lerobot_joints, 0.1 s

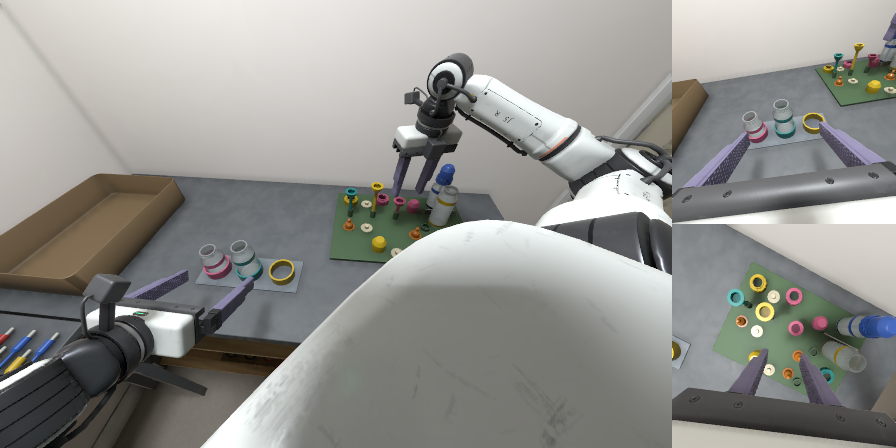R joints 131 106 -113 112 -97 104 -139, 312 -538 172, 9 -4 -100, -56 -83 -1, 58. L joints 79 35 -99 122 -151 42 -121, 458 -65 132, 48 -66 -57, -81 -59 0, 128. Torso joints 377. Base. Head -47 45. Camera 125 -59 528, 48 -51 -71, -73 -68 0
{"right_j1.pos": 130.7, "right_j2.pos": 105.6, "right_j3.pos": -113.0, "right_j4.pos": 111.7, "right_j5.pos": -96.7, "right_j6.pos": 104.4, "right_j7.pos": -139.3, "right_grip.pos": 45, "left_j1.pos": 78.8, "left_j2.pos": 34.9, "left_j3.pos": -98.8, "left_j4.pos": 122.3, "left_j5.pos": -150.8, "left_j6.pos": 42.2, "left_j7.pos": -121.5, "left_grip.pos": 100, "t1.pos": 376.9, "forward.pos": 0.0, "left.pos": 0.0, "turn_left.pos": 0.0, "pan.pos": -47.1, "tilt.pos": 45.5}

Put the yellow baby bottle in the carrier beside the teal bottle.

{"right_j1.pos": 122.4, "right_j2.pos": 109.9, "right_j3.pos": -102.7, "right_j4.pos": 107.8, "right_j5.pos": -98.5, "right_j6.pos": 104.9, "right_j7.pos": -146.4, "right_grip.pos": 45, "left_j1.pos": 78.9, "left_j2.pos": 34.9, "left_j3.pos": -98.8, "left_j4.pos": 122.4, "left_j5.pos": -150.7, "left_j6.pos": 42.4, "left_j7.pos": -121.5, "left_grip.pos": 100, "t1.pos": 376.6, "forward.pos": -0.2, "left.pos": 0.0, "turn_left.pos": 0.0, "pan.pos": -47.0, "tilt.pos": 45.4}
